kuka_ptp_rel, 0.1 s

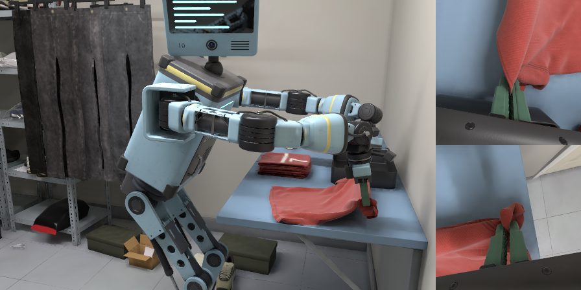R joints 114 31 -93 72 81 -77 41, 659 -227 904, 21 -2 -98, 1 -100 2, 6. L joints 111 11 -85 41 103 -83 -62, 657 85 908, -8 -34 -94, -100 3 8, 3. Torso joints 411. Base. Camera 567 -1427 1361, -29 93 -25, 96 29 0

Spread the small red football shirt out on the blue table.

R: PTP_REL {A1 -0.11, A2 -0.04, A3 -0.01, A4 -0.06, A5 -0.06, A6 0.10, A7 -0.01}
R: GRIP(4.2)
L: PTP_REL {A1 -0.03, A2 -0.49, A3 -0.05, A4 -0.92, A5 0.03, A6 -0.34, A7 -0.33}
L: GRIP(2.9)
